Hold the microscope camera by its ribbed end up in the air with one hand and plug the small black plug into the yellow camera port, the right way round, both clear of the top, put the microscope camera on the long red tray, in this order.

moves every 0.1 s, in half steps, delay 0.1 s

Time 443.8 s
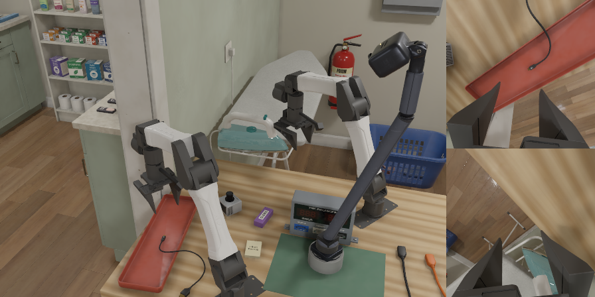C531 R568722621502600497420500441075 L449724533501600499420500440075

hold
L499502498502504499500
L498506497504510500489
L496514493509520499500
L491522489515532498489
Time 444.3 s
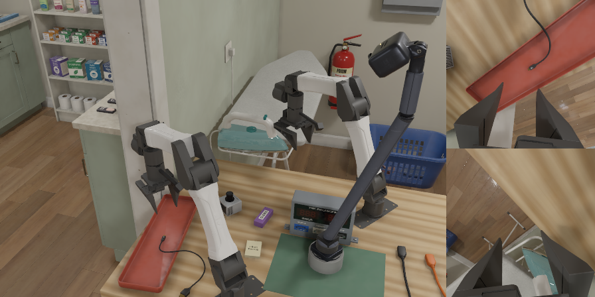C531 R568722621502600497420500441075 L448725533502600500417501444064

L485530488521544496500
L484536489525554499488
L484540489528560504500
L485540488530562507489
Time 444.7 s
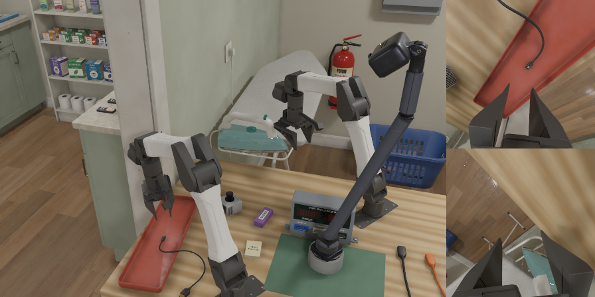C531 R568722621502600497420500441075 L445731530505599513404509474041

L487536487530558510500
L491532489528552511500
L496524493520538509500
L496516498514526508500
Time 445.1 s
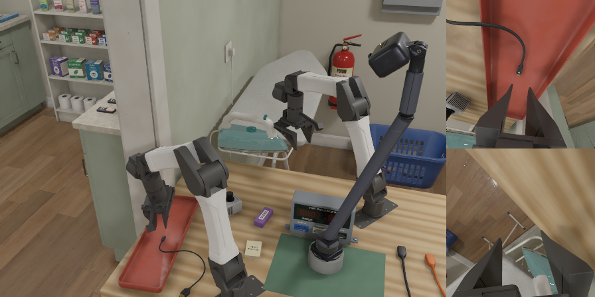C531 R568722621502600497420500441075 L443739528507595529401504513030

L497508499508514505500
hold
hold
hold
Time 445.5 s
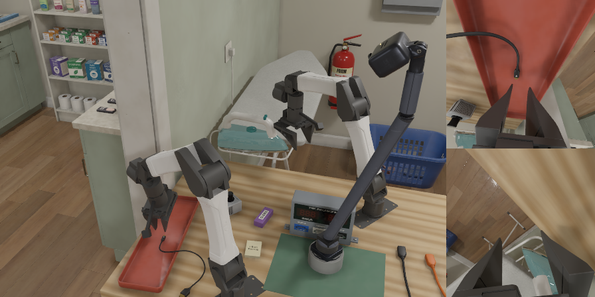C531 R568722621502600497420500441075 L443740528508594533402500522030

L503502498503498501500
L507508496503496501497
L512516493500494500500
L512520493500494500500
L509522495501494502500
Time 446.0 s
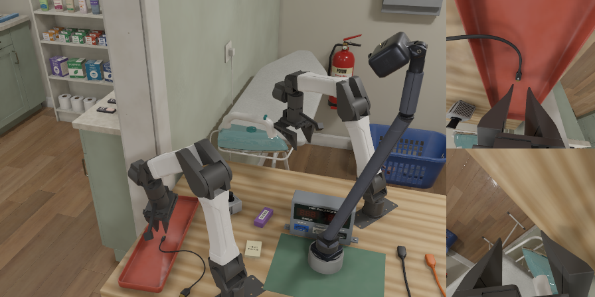C531 R568722621502600497420500441075 L444742527507594533402500520027

L503522498
L502518499
L500512500
hold
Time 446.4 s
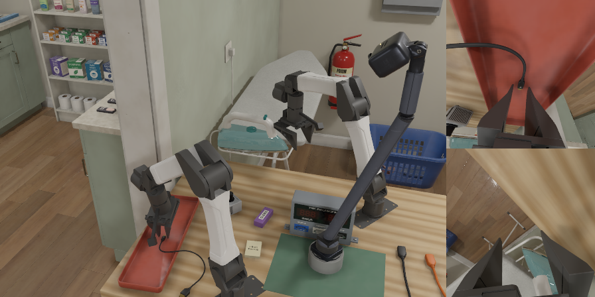C531 R568722621502600497420500441075 L445746526505594534402499517027

L503508501
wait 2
L502500503499498498500
L501494506499496498500
L500496504500496500500
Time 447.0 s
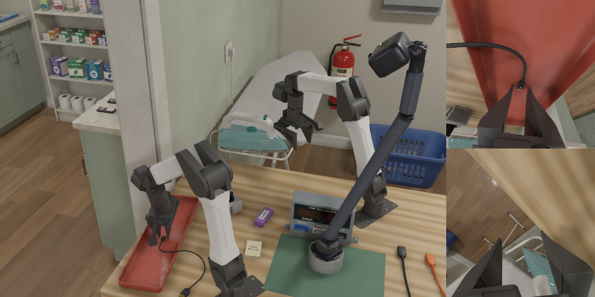C531 R568722621502600497420500441075 L446746526506594534401500516027

L499502503
L499508503
L501512502
L500512500
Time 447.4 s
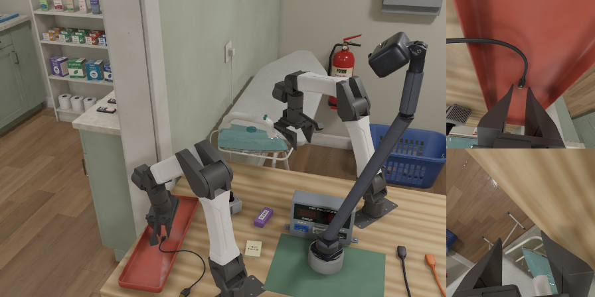C531 R568722621502600497420500441075 L446746527505594534401500515027

L502510499
hold
hold
L502510499497500499473
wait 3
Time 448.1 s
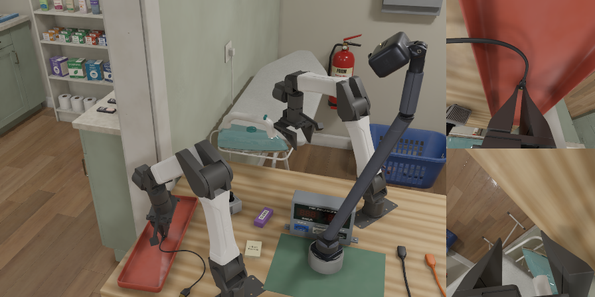C531 R568722621502600497420500441075 L446746527505594534401500515010

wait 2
R490498504505496504500 L497496499
R478494506511490510500 L498480501
R463488509520482518500 L498454504500500500500
R444478509529472524495 L497430507503498501500
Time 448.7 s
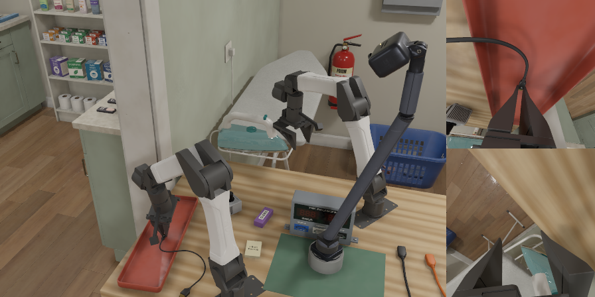C531 R566722622499600500421499438075 L446745527506594533401501515010

R423464508539464532500 L506412517507492496500
R405452509547458539500 L515408524510484489500
R402442502547456539500 L529426539513476480500
R403438494546456537495 L539444551518470472500
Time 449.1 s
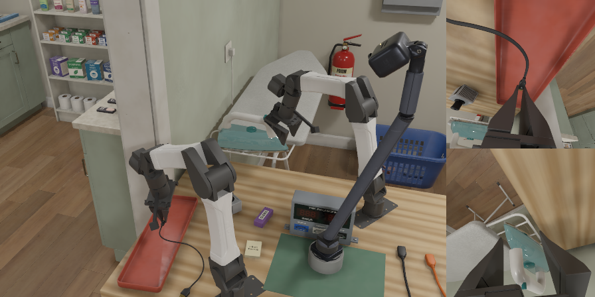C531 R552716624475594522437502422070 L447730530507593537401504510010

R402430485549456541500 L549452564520462464500
R401424477550456539500 L554454568519460458500
R406418466551456541500 L556452569518462453500
R413420458550458539495 L554448565516466453500
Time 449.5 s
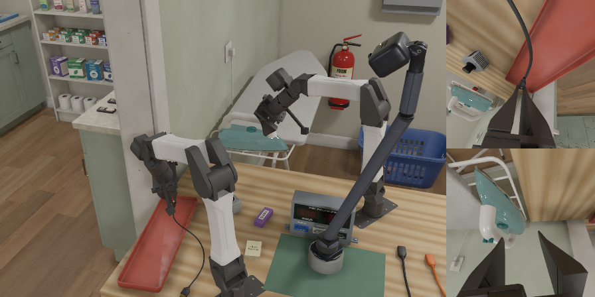C531 R532703622443573538461516409065 L456720541517584551405527488010

R418422447552460538500 L555442562512468448500
R414424438555458539500 L555436562510470444500
R417432427556458541500 L557430559508472441500
R425442420557460540496 L558426556505476440500
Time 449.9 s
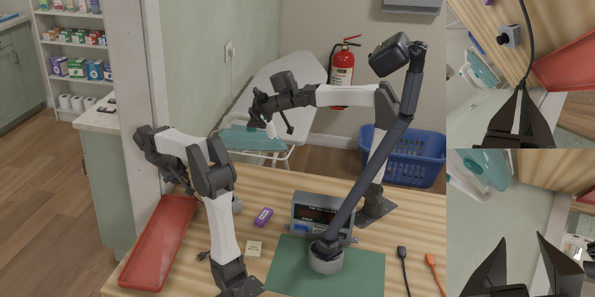C531 R514687612416539537480541411060 L467709553532571563425560471010

R437462414556462538500 L554426549502482442500
R450484408555466536497 L547428542499486444500
R466510399556468534500 L541436531497490453500
R475532391558468533500 L534446524496494460500
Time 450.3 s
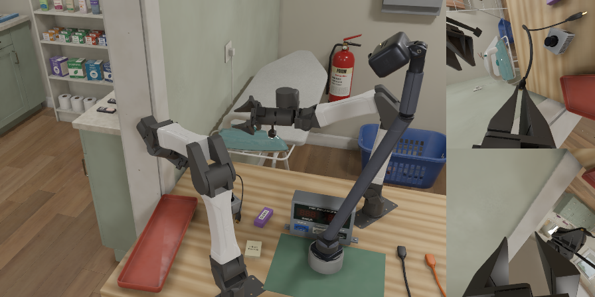C531 R501680595402503521487568427053 L478695563547554570458583464010

R493546397550474528500 L521466515498496473500
R505546405544480525497 L511480507
R503532421535486518500 L505492504501500494500
R490516438525490513500
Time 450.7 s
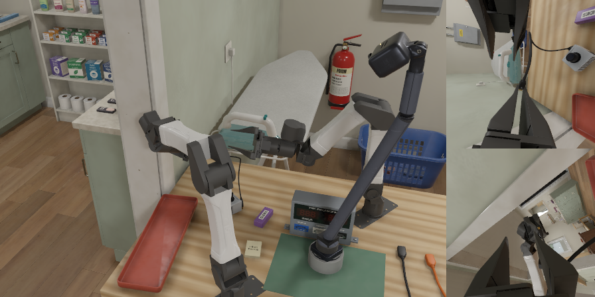C531 R499688575402480500483586452050 L482688566554546571476589460010

R475502456514494508500
R466498472507496503500 L504496500
R466496483
R475496490
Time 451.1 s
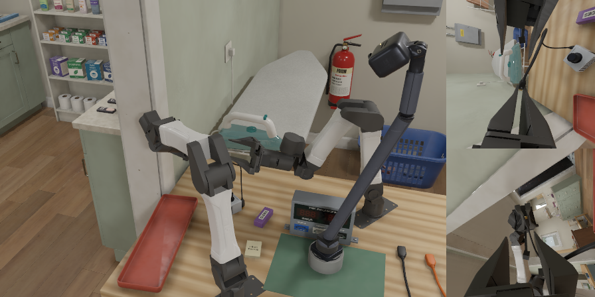C531 R495689566404474492479590461050 L482688566554545571477589461010

R487498494
R493498497
hold
hold
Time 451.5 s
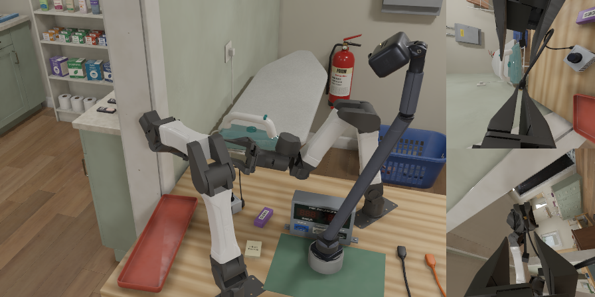C531 R492688564404474492479590461050 L482688566554545571477589461010

R490504499500500500494
R483506499500500500482
R476508499
R471508499501500502494
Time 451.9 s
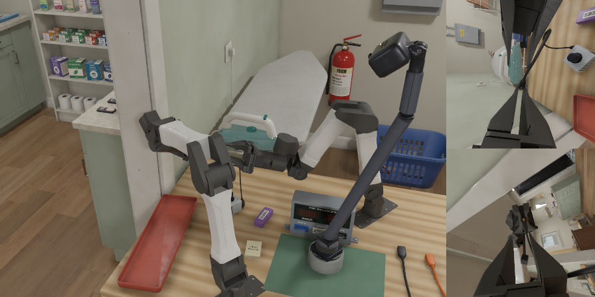C531 R490689564404474492479590461032 L482688566554545571477589461010

R474506500
R479506501
R488502500
hold
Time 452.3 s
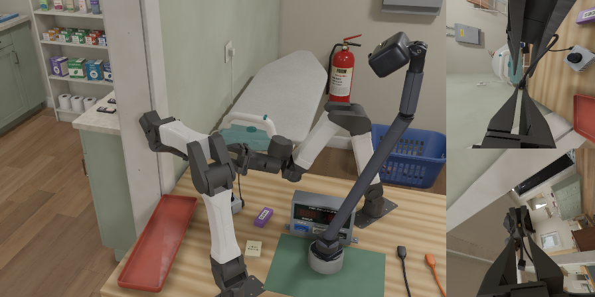C531 R486690564404474492479590461026 L482688566554545571477589461010

hold
hold
hold
hold
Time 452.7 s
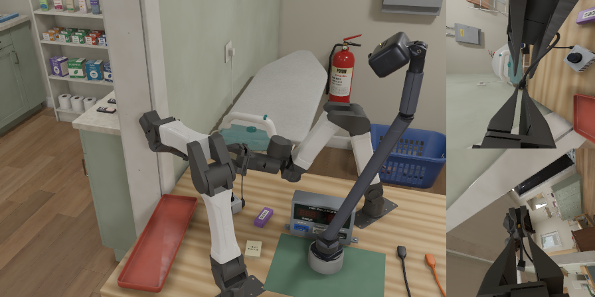C531 R486691564404474492479590461026 L482688566554545571477589461010

hold
R494498499
R491498496
R485496495
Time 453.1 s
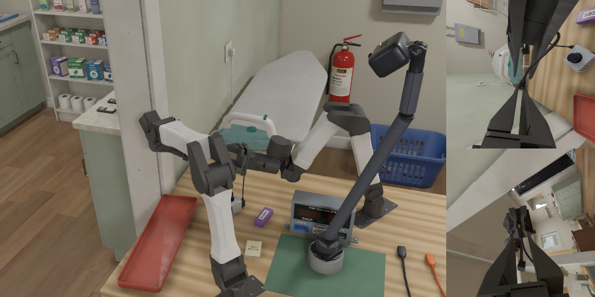C531 R485690564404474492479590461026 L482688566554545571477589461010

R480496494
R482498497501500497500
R487500498
R492502498
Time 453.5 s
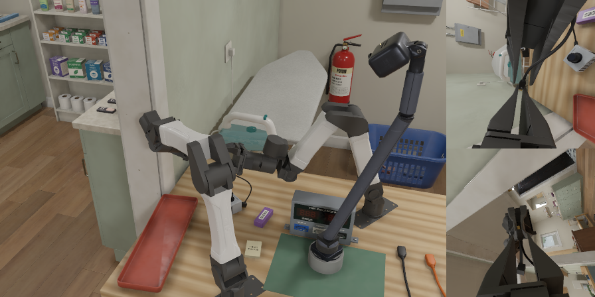C531 R482689563404474491479590461026 L482688566554545571477589461010

hold
hold
hold
R498500501500502500474
hold
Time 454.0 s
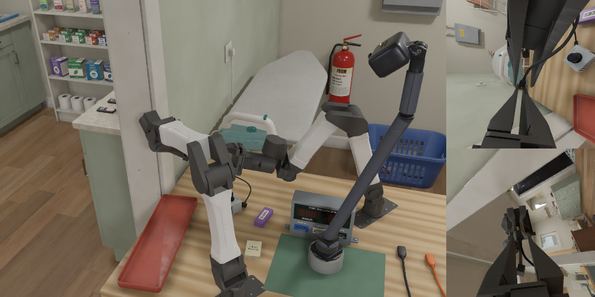C531 R482689563404474491480590461026 L482688566554545571477589461010

hold
R497504499
hold
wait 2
L504496500501502497512
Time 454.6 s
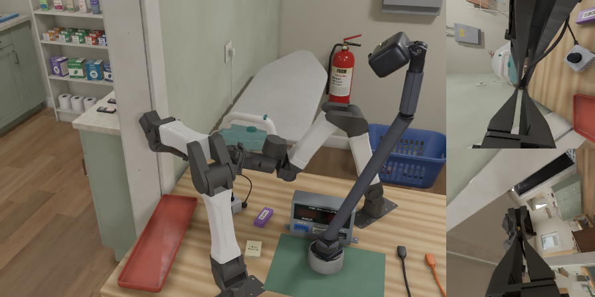C531 R482689563404474492479590462010 L482688566554545571477589461010

hold
hold
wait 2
L498494497
L491492494500500500506
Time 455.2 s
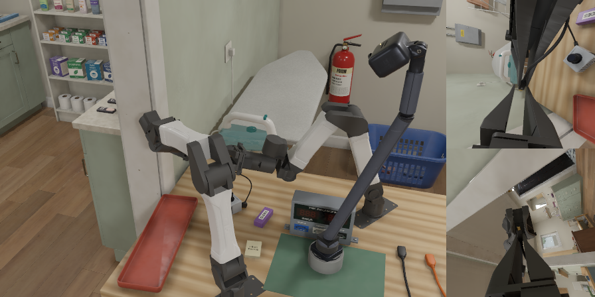C531 R482689563404474492479590462010 L482688566554545571477589461022

L484488489
R496504505501500497500 L476488484500502504504
R496502521504500491500 L478492483502508515500
R499500540507500481500 L488500484505514527506
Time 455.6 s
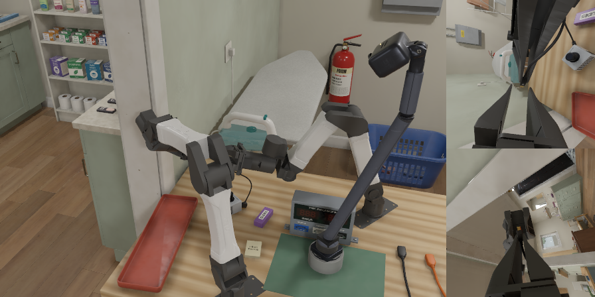C531 R482689564404474492479590462010 L479686564554546571476589461032

R510492576508500471500 L506512491507524542500
R525484602508500464500 L521524496509530553505
R546478608506500461500 L532534502509538560500
R562476596500498462500 L532538502506540560506
